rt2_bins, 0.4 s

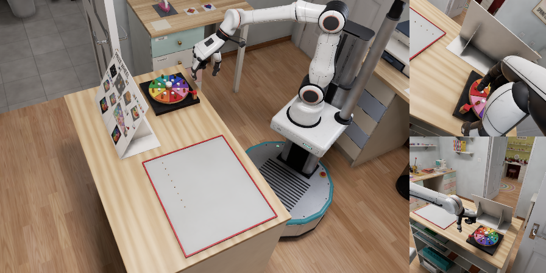R 318 -438 181, 4 -1 -100, 91 -42 4, 53, tips 21 15 176, 21 117 178, 8 62 105, -14 57 94, -30 55 85. Base. Camera 1360 394 1267, -52 -40 -75, -65 75 5

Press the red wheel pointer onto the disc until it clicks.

1 128 128 128 128 128 128 157 128 128 128 128 128 128 128 128 128 128 128 128 128 128 128 128 128 128
